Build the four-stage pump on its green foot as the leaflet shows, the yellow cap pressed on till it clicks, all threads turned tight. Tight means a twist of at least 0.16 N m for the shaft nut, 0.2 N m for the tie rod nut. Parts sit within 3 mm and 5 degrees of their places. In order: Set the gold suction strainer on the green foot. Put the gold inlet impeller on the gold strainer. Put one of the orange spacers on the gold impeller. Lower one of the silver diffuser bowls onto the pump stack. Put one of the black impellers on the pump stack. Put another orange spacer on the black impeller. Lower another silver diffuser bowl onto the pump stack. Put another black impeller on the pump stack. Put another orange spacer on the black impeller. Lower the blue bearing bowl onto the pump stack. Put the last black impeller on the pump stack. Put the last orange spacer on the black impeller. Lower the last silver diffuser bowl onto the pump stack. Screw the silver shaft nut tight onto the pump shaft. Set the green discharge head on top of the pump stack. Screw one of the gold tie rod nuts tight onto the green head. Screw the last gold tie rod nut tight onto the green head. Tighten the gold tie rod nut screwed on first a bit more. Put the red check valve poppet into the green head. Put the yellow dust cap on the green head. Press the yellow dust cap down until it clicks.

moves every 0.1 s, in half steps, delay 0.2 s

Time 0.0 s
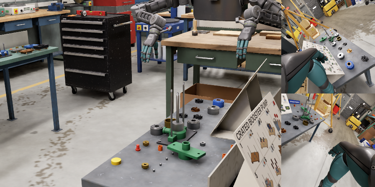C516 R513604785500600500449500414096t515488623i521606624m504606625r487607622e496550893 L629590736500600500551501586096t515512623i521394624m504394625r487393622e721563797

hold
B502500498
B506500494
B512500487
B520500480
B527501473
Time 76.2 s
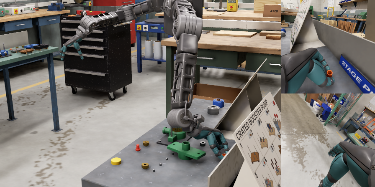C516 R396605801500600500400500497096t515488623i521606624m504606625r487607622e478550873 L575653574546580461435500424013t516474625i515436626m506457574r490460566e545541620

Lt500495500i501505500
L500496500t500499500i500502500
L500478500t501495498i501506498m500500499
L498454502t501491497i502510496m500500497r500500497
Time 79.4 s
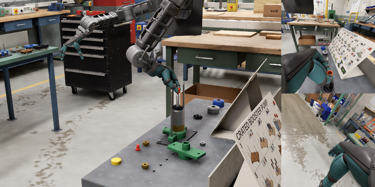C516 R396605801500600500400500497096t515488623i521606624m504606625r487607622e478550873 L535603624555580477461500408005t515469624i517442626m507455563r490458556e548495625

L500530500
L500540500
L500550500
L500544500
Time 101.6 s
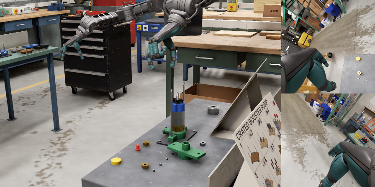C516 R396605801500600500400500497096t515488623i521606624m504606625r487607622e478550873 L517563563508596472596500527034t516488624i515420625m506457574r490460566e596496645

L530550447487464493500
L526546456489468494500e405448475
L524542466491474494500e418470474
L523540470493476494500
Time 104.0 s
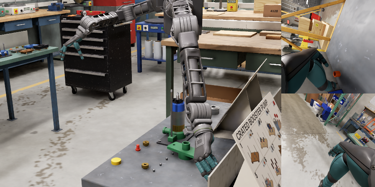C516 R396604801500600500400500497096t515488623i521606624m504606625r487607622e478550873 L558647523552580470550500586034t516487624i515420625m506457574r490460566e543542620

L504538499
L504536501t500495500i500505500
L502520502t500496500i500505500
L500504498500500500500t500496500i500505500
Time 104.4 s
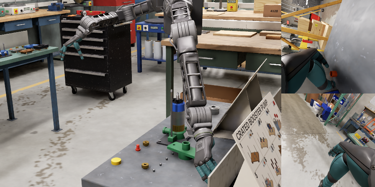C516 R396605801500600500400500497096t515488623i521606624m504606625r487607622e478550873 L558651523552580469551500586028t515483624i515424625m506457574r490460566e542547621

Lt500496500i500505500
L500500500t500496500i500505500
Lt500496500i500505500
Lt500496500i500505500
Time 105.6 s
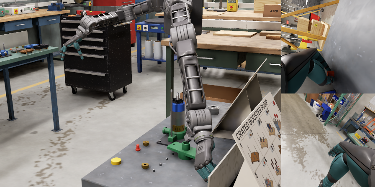C516 R396604801500600500400500497096t515488623i521606624m504606625r487607622e478550873 L558653523552580470551500586007t515470625i516441626m507457574r490460566e542551622

L501450515500510500500t501488496i502512495
L501446533500516500500m500500497r500500497
L497440561500524500500m500500497r500500497
L493438578502532500500m500500497
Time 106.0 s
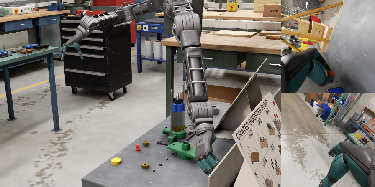C516 R396604801500600500400500497096t515488623i521606624m504606625r487607622e478550873 L558645525551579467555500584005t516470624i516443625m507457571r490459563e545540620

L490442586502538500500m500500497r500500497
L490450586502540500500
L490456582502540500500m500500497r500499497
L493460578502538500500
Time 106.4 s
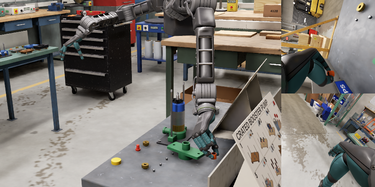C516 R396605801500600500400500497096t515488623i521606624m504606625r487607622e478550873 L557633540542579456572500569005t516469624i516443625m507456568r490459560e557517621

L494462576502538500500e547444531
L494466574500540500500m500500497r500499498
L493468572500540500500
L491468570502540500500
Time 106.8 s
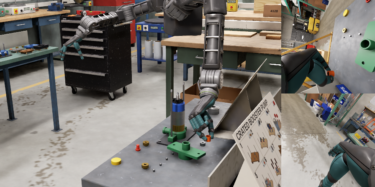C516 R396605801500600500400500497096t515488623i521606624m504606625r487607622e478550873 L555625554531579448587500550005t516469624i516443625m507456565r490458558e569504626

L493468568502540500500m500499499r500499499
L493470568502540500500
L491472570502540498500
L491472570502538498500
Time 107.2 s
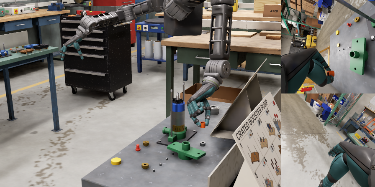C516 R396605801500600500400500497096t515488623i521606624m504606625r487607622e478550873 L552617570512579440598500520005t516469624i516443625m507456563r490457556e577495633

L489470569500538500500
L489470571500540500500
L488470573500540500500e475462511
L485470577502540500500e458462505
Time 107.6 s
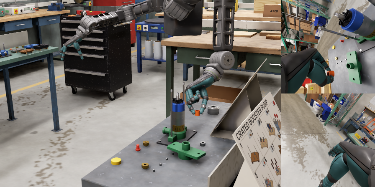C516 R396605801500600500400500497096t515488623i521606624m504606625r487607622e478550873 L549611584496579439600500493005t516469624i516443625m507455563r490457555e578488638

L481468580502540500500e442460502
L477468587500538498500e438462501
L474468593500536498500e432462502
L471468594500534500500e432466504
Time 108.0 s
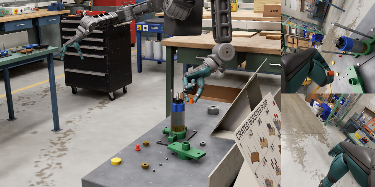C516 R396605801500600500400500497096t515488623i521606624m504606625r487607622e478550873 L545604601479579443594500466005t516469624i516443625m507455563r490457555e571480640

L470476583502524500500e441476506
L471488569502514500500e468482507
L474504545e491496502
L479512522
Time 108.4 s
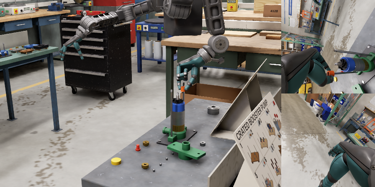C516 R396605801500600500400500497096t515488623i521606624m504606625r487607622e478550873 L539599619469580448585499448005t516469624i516443625m507455563r490457555e558472641

L488512508
hold
hold
hold
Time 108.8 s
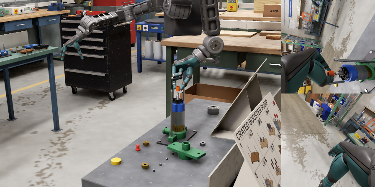C516 R396605801500600500400500497096t515488623i521606624m504606625r487607622e478550873 L536600624468580449585500447005t516469624i516443625m507455563r490457555e557472641

L500508498500500502500
L498518498501500504500
L498524500
L500522500
L502522500
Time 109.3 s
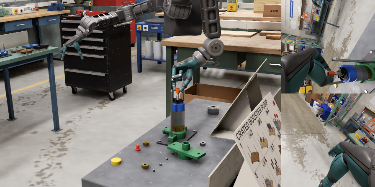C516 R396604801500600500400500497096t515488623i521606624m504606625r487607622e478550873 L535603624466579449585502447005t516469624i516443625m507455563r490457555e558475639

L500524500
L500524500
L500520500
L500512500
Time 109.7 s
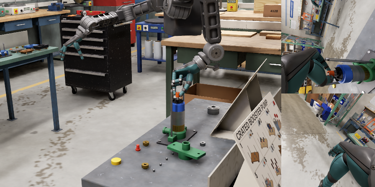C516 R396605801500600500400500497096t515488623i521606624m504606625r487607622e478550873 L535607624466579449585502447005t516469624i516443625m507455563r490457555e559479636

hold
hold
hold
hold
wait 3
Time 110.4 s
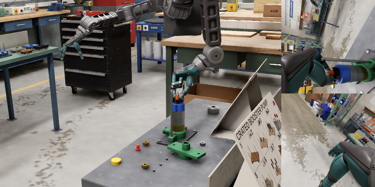C516 R396604801500600500400500497096t515488623i521606624m504606625r487607622e478550873 L535609624466579449585502447005t515469624i516443625m507455563r490457555e559482634

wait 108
Lt502489497i502511497
hold
hold
L500500500t501491498i501510497
Lt500496499i500504499
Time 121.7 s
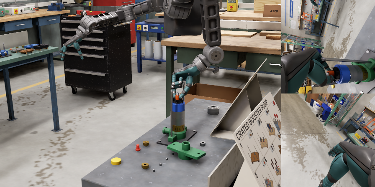C516 R396604801500600500400500497096t515488623i521606624m504606625r487607622e478550873 L535609624466579449585502447005t516469624i516442626m507455562r490457555e559482634

L500498500t500501500i500499500
L502496500t500503500i500497500
L508484510498500500500t500505500i500496500
L514472521498500498500t500515500i500482499m500501504r500502504
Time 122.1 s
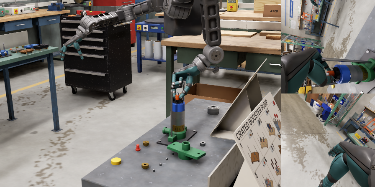C516 R396605801500600500400500497096t515488623i521606624m504606625r487607622e478550873 L535609624466579449585502447008t516471624i516441626m507455563r490457555e559481634

L518468531t500524500i500473499r500503506
L519476535500502498500i499476499m499501508r500503507
L522492548505506497500t499510500m499501507r500501506
L528506561508508493500m500500506r500500504
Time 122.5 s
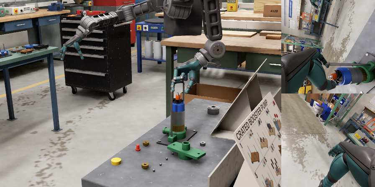C516 R396604801500600500400500497096t515488623i521606624m504606625r487607622e478550873 L538604628467579449585500447037t515489624i516419625m507456566r490459560e558477637

L534524577514512491500r500500503e496522483
L541538587519516488500m500499502e496538471
L544550591522520484500m500500501r500500501e492550463
L544552591523522480500e488556463
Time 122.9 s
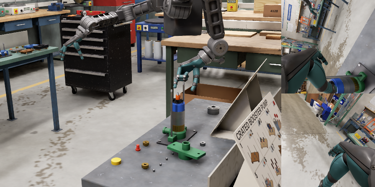C516 R396604801500600500400500497096t515488623i521606624m504606625r487607622e478550873 L544605639468583454582500442046t515495624i515411625m506457573r490460565e557477637

L544554587523524478500e489560465
L547552586525524479500
L549554584524524476500
L551552585522524476500
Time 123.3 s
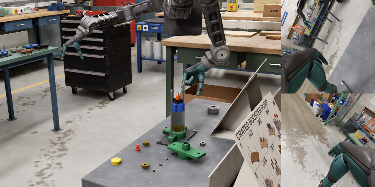C516 R396604801500600500400500497096t515488623i521606624m504606625r487607622e478550873 L555617660475593474570500429046t515495624i515411625m506457574r490460566e555488629

L554552583520522476500
L558550582517520477500
L565546580515518479500
L569542576512516480500
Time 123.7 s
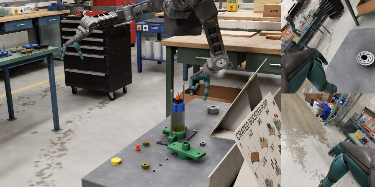C516 R396604801500600500400500497096t515488623i521606624m504606625r487607622e478550873 L566628678488599491558500419046t515495624i515411625m506457574r490460566e553504623

L572538565509512486500
L568536554506506493500
L552536534503502497500
L531534517
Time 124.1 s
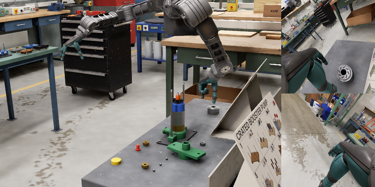C516 R396604801500600500400500497096t515488623i521606624m504606625r487607622e478550873 L581637693499600500550500413046t515495624i515411625m506457574r490460566e552523619

L511522505
hold
hold
hold
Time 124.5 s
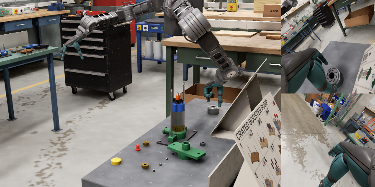C516 R396604801500600500400500497096t515488623i521606624m504606625r487607622e478550873 L587642696500600501549501413046t515495624i515411625m506457574r490460566e552538620

L498526500t500488500i500513500
L498548500e503538507
L498544500t500499500i500503500e503534507
L500520500498500500500t501494500i501506500m500500499r500500499e503512503
L498508500t501491500i502509500m500500497r500500497
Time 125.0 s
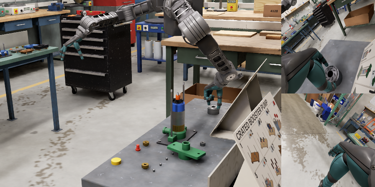C516 R396605801500600500400500497096t515488623i521606624m504606625r487607622e478550873 L586647696500600501549501413034t514488624i515420625m506457574r490460566e552542621

Lt500490499i501510499
Lt500488499i501510499m500500497r500500497
Lt500487499i501512499m500500497r500500497
L500498498t500486499i501513499m500500497
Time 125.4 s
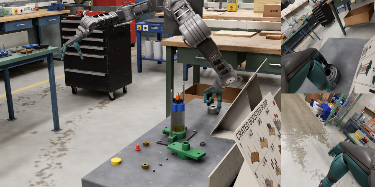C516 R396604801500600500400500497096t515488623i521606624m504606625r487607622e478550873 L586650696500600500549500413035t515488625i515420625m506457572r490460564e552544621

L500476498t501485498i501514498m500500497r500499498
L501450494t501484498i501516498m500500497r500499498
L501424484t501483498i501517498r500499498
L500412471500502500500t501482497i502518497m500499498r500499498
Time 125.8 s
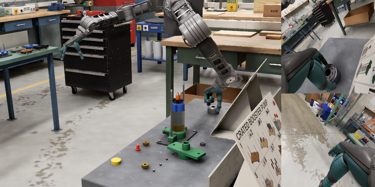C516 R396605801500600500400500497096t515488623i521606624m504606625r487607622e478550873 L586648696500600500549500413034t515488625i515420625m506456568r490460561e552542621

L498408453500506500500t501481497i502520497m500499498r500499498
L496412434500508500500t501479497m500499498
L492422416500510502500
L489430410502512500500i502521497m500500499r500499499
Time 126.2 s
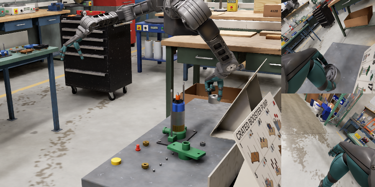C516 R396604801500600500400500497096t515488623i521606624m504606625r487607622e478550873 L586632690500600500548500412034t515487624i515420625m506456565r490458558e551523619

L486438403502514500500
L481446398500514500500
L475452396500514500500e450432532
L469456397500516500500
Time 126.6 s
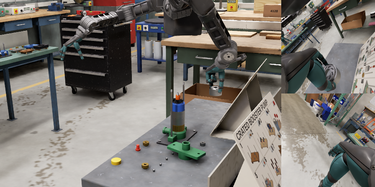C516 R396605801500600500400500497096t515488623i521606624m504606625r487607622e478550873 L584617672500600500540500408034t514487624i515420626m506455564r490457557e543498624

L463458398500516500500e441462528
L457460398500516502500e424486522
L448464401500516502500e410502519
L441466405500516500500e411508522
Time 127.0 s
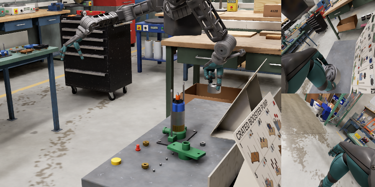C516 R396605801500600500400500497096t515488623i521606624m504606625r487607622e478550873 L577608651500600500530500405034t514487625i515421626m506455563r490457556e532486631

L428468415500516500500e416506527
L419470423500514502500e432498530
L409472437498514502500
L404474451498512500500
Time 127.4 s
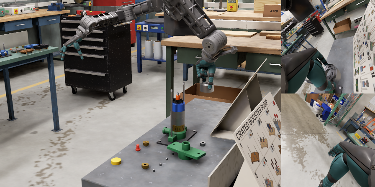C516 R396604801500600500400500497096t515488623i521606624m504606625r487607622e478550873 L567601634500600500520500402034t514487625i515421626m506455563r490457556e515487635

L404482471500510500500
L411490487500508500500t503479497m500499499r500500499
L433504500500506502500
L456512505
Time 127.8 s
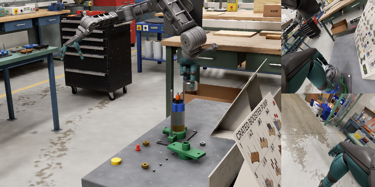C516 R396604801500600500400500497096t515488623i521606624m504606625r487607622e478550873 L546596623500600500510500401034t514487625i515421626m506455563r490457556e504484643

L481512504
hold
hold
hold
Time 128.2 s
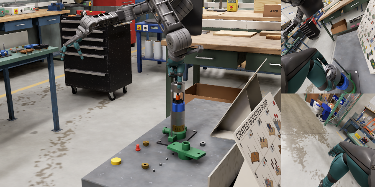C516 R396605801500600500400500497096t515488623i521606624m504606625r487607622e478550873 L536597623500600500507500400035t516487625i515421626m506454563r490457556e500484646

hold
L500522500
L502544500
L502552500
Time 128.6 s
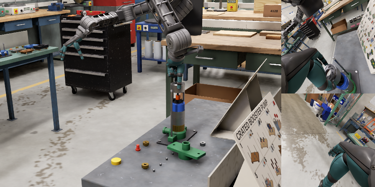C516 R396604801500600500400500497096t515488623i521606624m504606625r487607622e478550873 L536597623499600500507500400035t516487625i515421626m506454563r490457556e501484646

L500542500e513522476
L500534500e512518480
L500526498e509514486
L500514500
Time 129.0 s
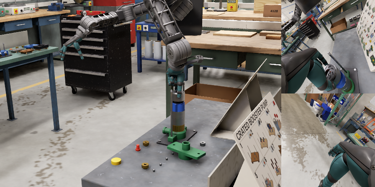C516 R396604801500600500400500497096t515488623i521606624m504606625r487607622e478550873 L536607623499600500507500400035t516487625i515421626m506454563r490457556e502489641

L500504500t501479497i502520496
hold
hold
Lt500489499i501510499
L500498500t500499500i500500501
